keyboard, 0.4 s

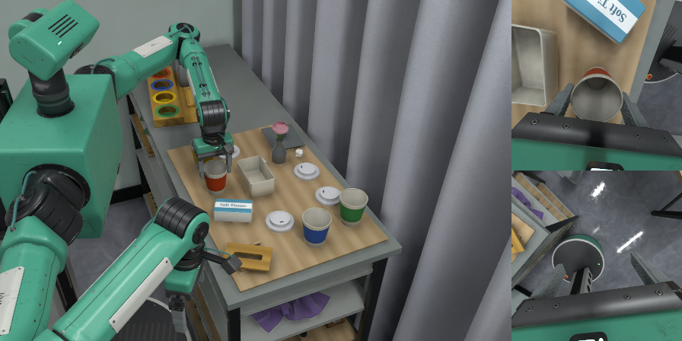R -120 820 620, -1 100 0, -19 0 -98, 110. L -116 994 1230, 0 100 0, -94 0 -35, 74. Base. Camera 1080, 0 63 78, 100 -1 0

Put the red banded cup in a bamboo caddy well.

L> r18 w2 x6
